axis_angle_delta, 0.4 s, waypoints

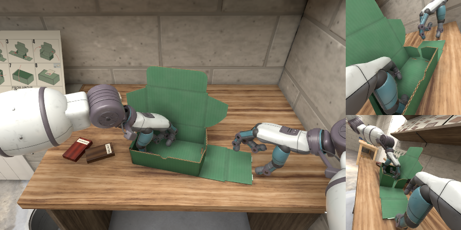R 685 -268 865, 0 40 -92, 46 81 36, 43, tips 21 14 151, 22 100 149, 8 55 93. L 678 0 828, -6 -11 -99, -84 55 -1, 33, tips 22 -22 138, 23 -96 141, 8 -54 93. Base. Camera 236 -166 1379, 73 20 -65, 25 -97 -1

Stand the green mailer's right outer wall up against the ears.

right position: 0.1 -0.2 -1.5; rotation: -0.47 -0.24 0.85 15.7; gripper: 3.4; thumb: 0.1 0.7 -1.0; index: 0.1 -0.4 -0.7; middle: 0.0 0.0 0.0
left position: -0.2 0.1 -1.9; rotation: 0.62 0.78 0.11 2.1; gripper: 4.3; thumb: 0.2 0.4 0.3; index: -0.2 -1.1 0.4; middle: 0.0 0.0 0.1
base: 0.0 0.0 0.0
